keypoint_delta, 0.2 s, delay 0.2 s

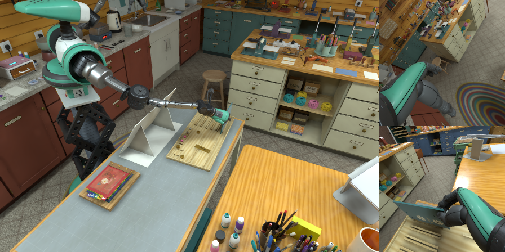R 216 840 1173, 23 71 66, 92 6 -39, 0, tips 15 41 124, 24 54 125, 6 54 124, -10 41 58, -21 40 53. L -343 393 1748, 0 100 0, -83 0 -56, 96, tips 15 12 123, 21 -106 124, 4 -106 125, -13 -107 122, -28 -104 102. Base. Camera 977, 1 61 79, 100 -1 0

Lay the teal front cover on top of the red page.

R500451499499499501499499501t508546467i494475486m499477485r499501499l500501498 L499500500 B500500500
